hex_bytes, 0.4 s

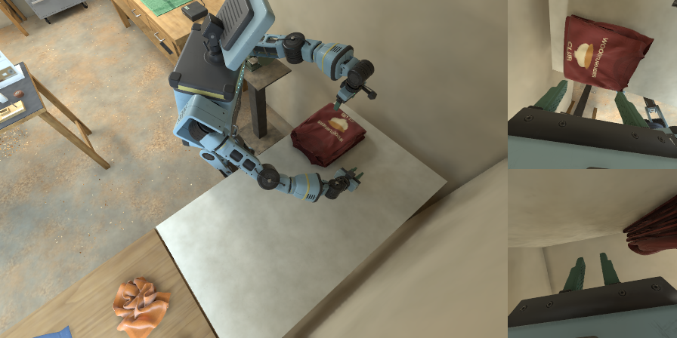R 433 1134 578, 74 35 58, -63 4 78, 29. L 344 874 805, -1 97 24, -78 14 -61, 88. Base. Camera 1215, -6 88 48, 100 7 0

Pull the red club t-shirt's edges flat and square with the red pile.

7518F668478593C572BD774B91291D81C8477F6497800800800
